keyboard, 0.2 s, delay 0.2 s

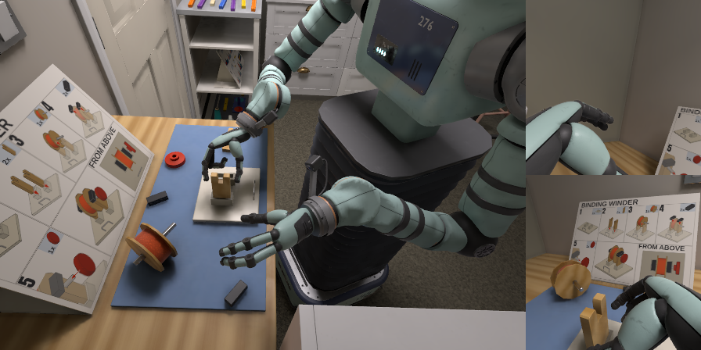R -71 460 398, -3 69 -73, -100 -2 2, 36, tips 13 6 105, 12 72 106, 5 36 62. L -23 380 213, -94 34 8, 23 43 87, 81, tips 13 10 103, 18 -89 104, 3 -89 105. Base. Camera 548, 3 75 66, 100 -4 0

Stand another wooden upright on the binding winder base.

R> f9 w46 e1 l2 x1
